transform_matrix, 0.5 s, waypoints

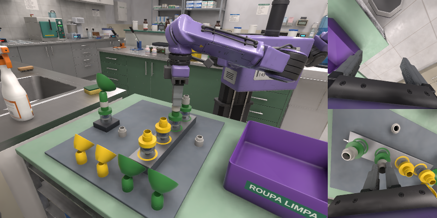R 297 -510 142, 0 -1 -100, 99 -16 0, 20. L 423 19 282, 0 0 -100, 0 100 0, 94. Base. Camera 810 -666 371, -88 19 -44, 20 98 4
right matrix: 0.162 0.987 0.001 0.297 0.987 -0.162 -0.006 -0.510 -0.006 0.002 -1.000 0.142; gripper: 0.020
left matrix: -1.000 0.000 0.001 0.423 0.000 1.000 -0.001 0.019 -0.001 -0.001 -1.000 0.282; gripper: 0.094
base: 0.000 0.000 0.000

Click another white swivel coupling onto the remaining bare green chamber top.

right matrix: 0.159 0.987 -0.003 0.299 0.987 -0.159 0.001 -0.514 0.001 -0.003 -1.000 0.119; gripper: 0.000
left matrix: -1.000 0.000 0.005 0.423 0.000 1.000 0.001 0.018 -0.005 0.001 -1.000 0.282
base: 0.000 0.000 -0.001
